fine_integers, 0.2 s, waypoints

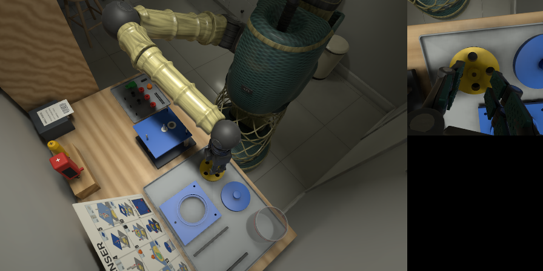R 599 97 72, 0 0 -100, 62 79 0, 44. Camera 916 192 879, -42 -22 -88, -60 80 9
59922,9697,7250,10217,29670,-40,4394

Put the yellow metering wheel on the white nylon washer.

60004,9572,6532,10225,29668,-45,3592
